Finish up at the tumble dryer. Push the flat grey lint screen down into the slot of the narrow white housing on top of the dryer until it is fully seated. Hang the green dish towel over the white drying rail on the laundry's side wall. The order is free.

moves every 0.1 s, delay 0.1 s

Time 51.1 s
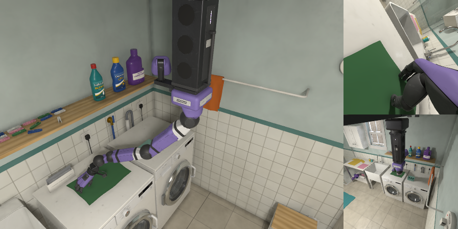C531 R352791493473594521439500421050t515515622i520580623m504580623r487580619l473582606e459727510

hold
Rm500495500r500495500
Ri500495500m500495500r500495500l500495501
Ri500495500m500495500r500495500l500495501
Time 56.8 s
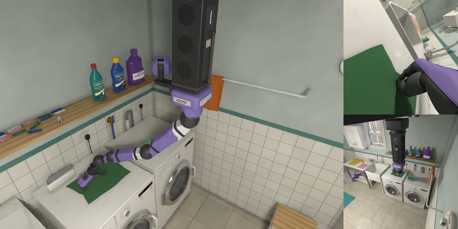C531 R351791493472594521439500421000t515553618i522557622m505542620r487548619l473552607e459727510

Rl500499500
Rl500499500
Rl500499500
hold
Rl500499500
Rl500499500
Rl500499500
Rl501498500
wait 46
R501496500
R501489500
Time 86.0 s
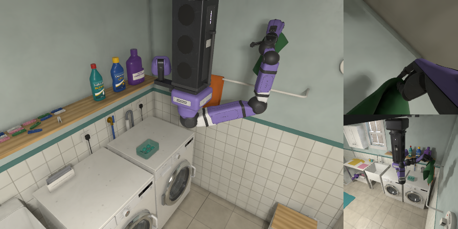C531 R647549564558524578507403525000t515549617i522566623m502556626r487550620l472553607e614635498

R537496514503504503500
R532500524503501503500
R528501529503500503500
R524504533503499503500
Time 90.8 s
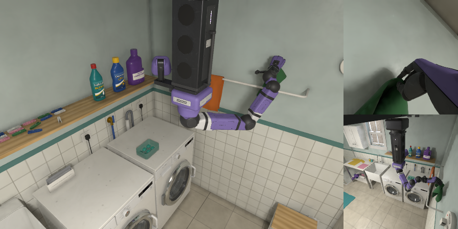C531 R673610590551545573527411536000t516548617i522566623m502556626r487551620l472553607e615677520

R494526492
R492521488501500500500
R490518485502500500500
R488513482503500499500
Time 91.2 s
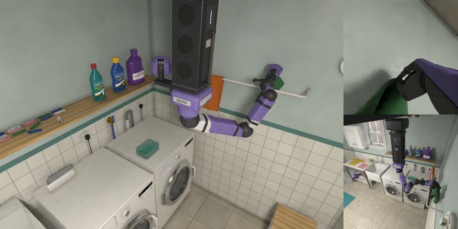C531 R670621586551544574527410535000t516548617i522566623m502556626r487551620l472553607e612689517

R486507480504500498500
R485504479505500497500
R485503478505500498500
R485503478505499498500
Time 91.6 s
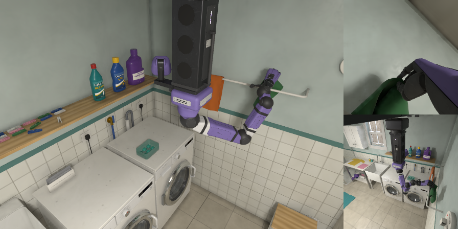C531 R664624577553538576524407529000t516548617i522566623m502556626r487551620l472553607e609698511

R485504478505500498500
R485506479505500498500
R486508480504500499500
R486509480504500500500
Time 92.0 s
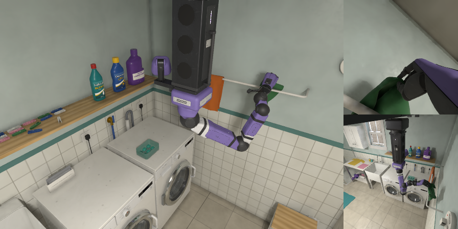C531 R657626568554531578521405523000t516549617i522566623m502556626r487551620l472553607e606706504

R486510480505500500500
R487512480506500500500
R488514480506501500500
R487514481506501500500
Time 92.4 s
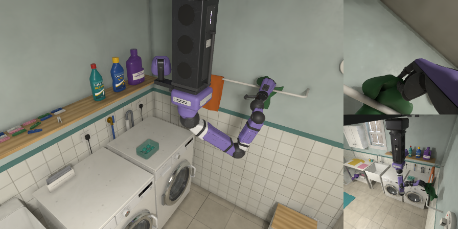C531 R651631559554525580521403515000t516549617i522566623m502556627r487551620l472553607e600715499

R487514481506501501500
R487515482506501501500
R488515482507502501500
R490512486506502501500
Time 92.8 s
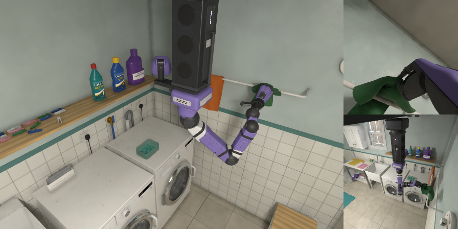C531 R645637551556518581522403506000t515549617i522566623m502556627r487551620l472553607e590725495

R492508490504501500500
R496503495
hold
R500500500
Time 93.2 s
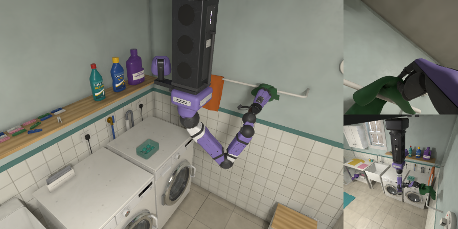C531 R643639548557514581523403500000t515549617i522566623m502557627r487551620l472553607e583732494

hold
hold
hold
hold
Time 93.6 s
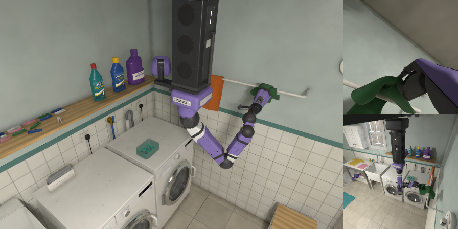C531 R643640548557514581523403500000t515549617i522566623m502557627r487551620l472553607e583732494

hold
hold
hold
hold
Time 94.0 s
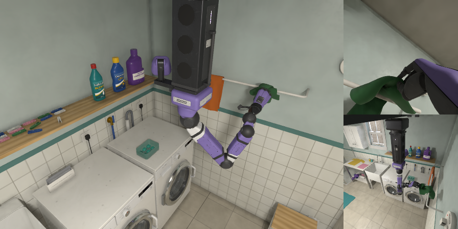C531 R643640548557514581523403501000t515549617i522566623m502557627r487551620l472553607e583732494

hold
hold
hold
hold
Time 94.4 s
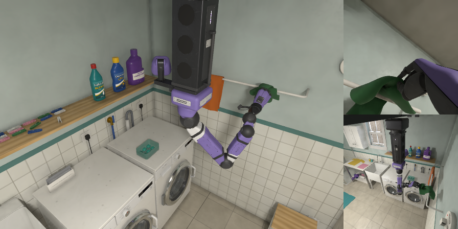C531 R643640548557514581523403501000t515549617i522566623m502557627r487551620l472553607e583732494

hold
hold
hold
hold
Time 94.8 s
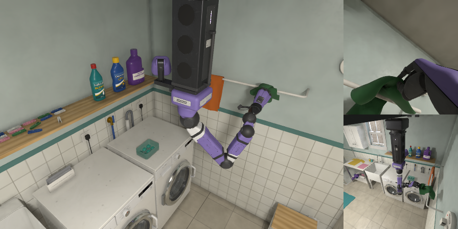C531 R643640548557514581523403501000t515549617i522566623m502557627r487551620l472553607e583732494

hold
hold
hold
hold
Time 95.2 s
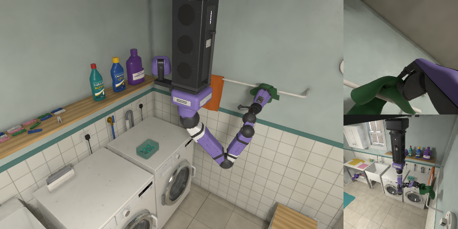C531 R643640548557514581523403501000t515549617i522566623m502557627r487551620l472553607e583732494

R500505500
R500510500
R501515501500500501500
R502517502
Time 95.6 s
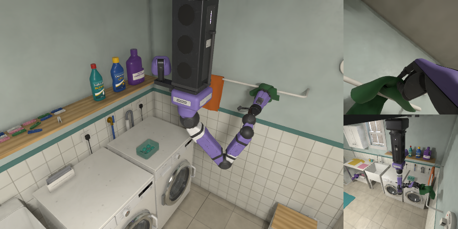C531 R643642548557514581523403501000t515549617i522566623m502557627r487551620l472553607e581733494

R502518503499500501500
R503517503499499501500
R504517504498499502500
R505517506497500502500
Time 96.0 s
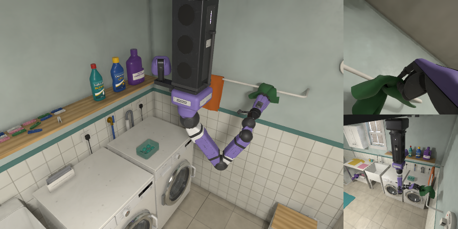C531 R644650549556516581524403502000t515549617i522566623m502557627r487551620l472553607e576737496

R505516507497500501500
R506515507496499501500
R506515508496499501500
R507515509496499501500
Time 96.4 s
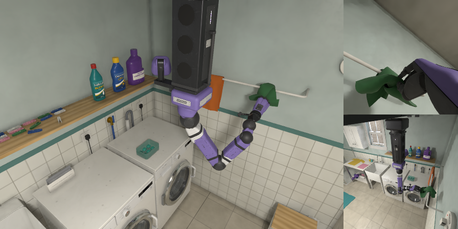C531 R646657552555521581526404507000t515549617i522566623m502557627r487551620l472553607e574739498

R506515509495499502500
R506513508495499502500
R505511507496499501500
R504508505497499500500
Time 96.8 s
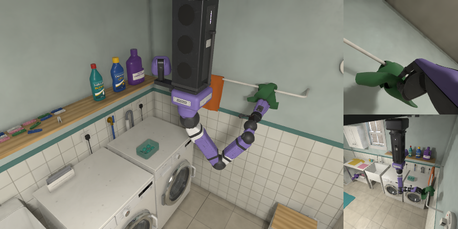C531 R649664556553527580528405514000t516549617i522566623m502556627r487551620l472553607e574739499

R502504503
hold
hold
hold
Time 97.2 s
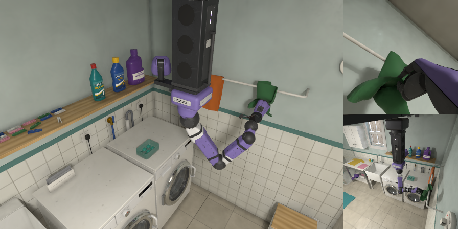C531 R649665557553529580528405516000t516549617i522566623m502556627r487551620l472553607e574739499

hold
hold
hold
hold
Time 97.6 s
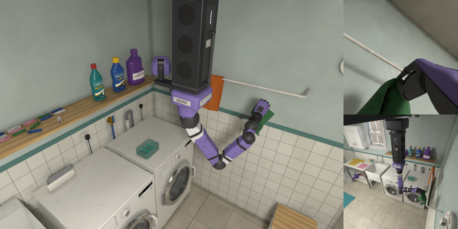C531 R649665557553529580528405516000t516549617i522566623m502556627r487551620l472553607e574739499

hold
hold
hold
hold
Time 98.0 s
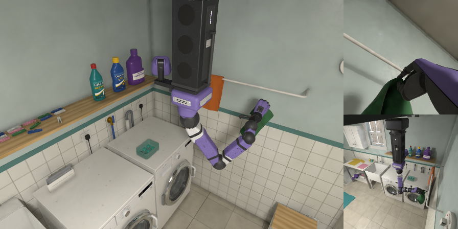C531 R649665557553529580528405516000t516549617i522566623m502556627r487551620l472553607e574739499

hold
hold
hold
hold
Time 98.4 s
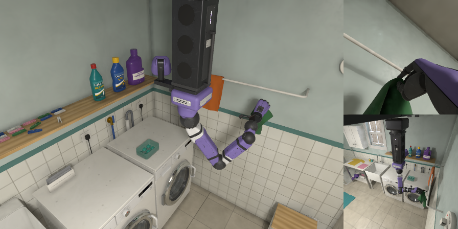C531 R649665557553529580528405516000t516549617i522566623m502556627r487551620l472553607e574739499

hold
hold
hold
hold
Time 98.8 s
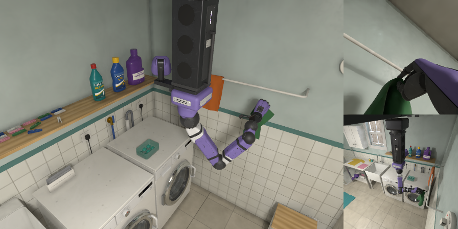C531 R649665557553529580528405516000t516549617i522566623m502556627r487551620l472553607e574739499

hold
R498489497501500499500
R496475493502501498500
R493459489503501497500
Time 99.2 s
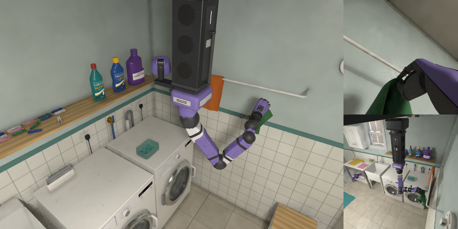C531 R649662556553528580527405515000t516549617i522566623m502556627r487551620l472553607e575738499

R491448488504501496500
R491442489504501495500
R493441492504501496500
R496440495503500496500
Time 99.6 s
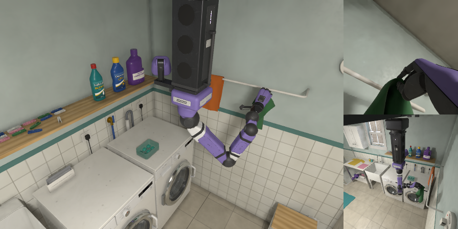C531 R645639551556520580521403510000t516549617i522566623m502556627r487551620l472553607e587729494

R498440498503500496500
R500440500502500496500
R500440502501500497500
R501440503500500497500
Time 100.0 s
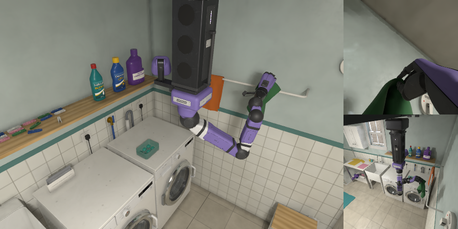C531 R645613551557515581516401507000t516549617i522566623m502556627r487551620l472553607e602710491

R502440503500500497500
R503440504499500498500
R504440506498500499500
R506441510498500499500
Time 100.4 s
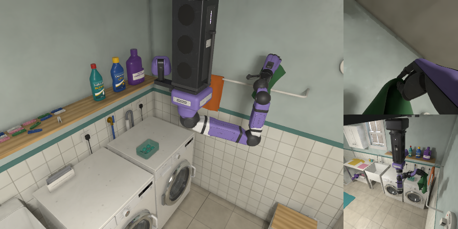C531 R646587552557514581513401509000t516549617i522566623m502556627r487551620l472553607e613684490

R509443514498500500500
R515449521497501501500
R519457527497501502500
R522470531498500502500
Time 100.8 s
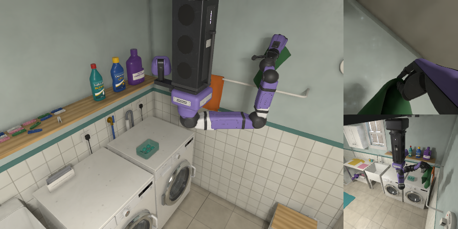C531 R651563560556519581514402513000t516549617i522566623m502556626r487551620l472553607e617657495

R523481533498500502500
R523489532499501503500
R521494530499501503500
R522499529499500502500
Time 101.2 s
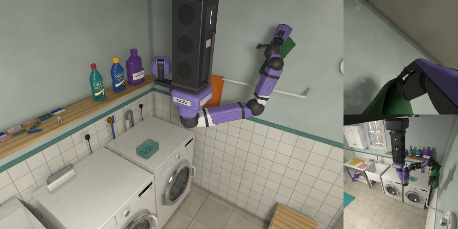C531 R661556574555523580518403516000t516549617i522566623m502556626r487551620l472553607e616644508

R521501529500500502500
R521504529500500503500
R519505528
R516506522500501502500
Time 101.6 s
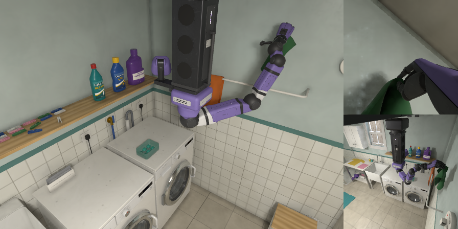C531 R670556586553526580521404517000t516549617i522566623m502556626r487551620l472553607e615641519

R511506516
R505503508
R502501503
hold
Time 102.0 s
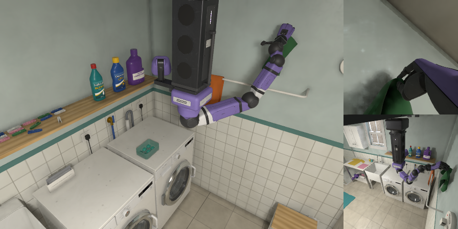C531 R674558592554527580523404517000t516549617i522566623m502556626r487551620l472553607e614641524

hold
hold
hold
hold
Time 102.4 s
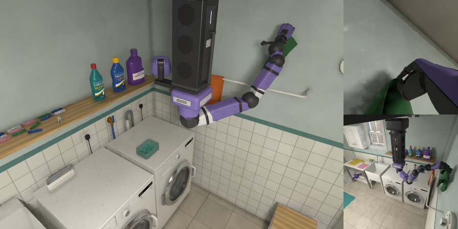C531 R674558592554527580522404517000t516549617i522566623m502556626r487551620l472553607e614641524

hold
hold
hold
hold
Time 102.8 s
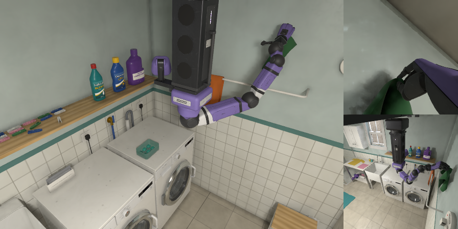C531 R674558592554527580522404517000t516549617i522566623m502556626r487551620l472553607e614641524

hold
hold
hold
hold
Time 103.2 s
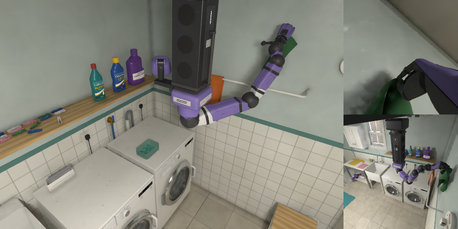C531 R674558592554527580522404517000t516549617i522566623m502556626r487551620l472553607e614641524

hold
hold
hold
hold
